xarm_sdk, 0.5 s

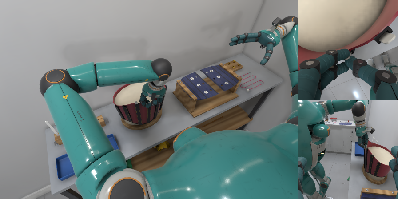R 400 -346 412, -22 96 -16, 97 24 10, 126, tips 0 -75 146, 12 74 147, -12 74 147. L 418 68 231, 24 13 -96, -40 -89 -22, 0, tips 0 4 145, 12 -6 147, -12 -5 145. Base. Camera -42 191 804, 64 -17 -75, -31 -95 -4
right.set_servo_cartesian([400.3, -345.9, 412.0, 148.0, -79.1, 135.6])
right.set_gripper_position(850)
right.move_thumb(0.0, -74.9, 145.6)
right.move_index(11.5, 73.6, 146.7)
right.move_middle(-11.5, 73.6, 146.7)
left.set_servo_cartesian([418.2, 68.1, 230.8, -167.0, -9.1, -26.2])
left.set_gripper_position(0)
left.move_thumb(0.0, 3.9, 144.8)
left.move_index(11.5, -6.0, 146.6)
left.move_middle(-11.5, -5.4, 145.4)
base.move(0.0, 0.0, 0.0)

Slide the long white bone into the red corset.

right.set_servo_cartesian([400.3, -346.0, 412.6, 147.9, -79.1, 135.7])
left.set_servo_cartesian([410.6, 66.1, 272.6, -167.2, -9.0, -26.2])
left.set_gripper_position(174)
left.move_thumb(0.0, 20.7, 144.8)
left.move_index(11.5, -25.4, 145.0)
left.move_middle(-11.5, -20.2, 146.2)
base.move(0.1, 0.2, 0.0)
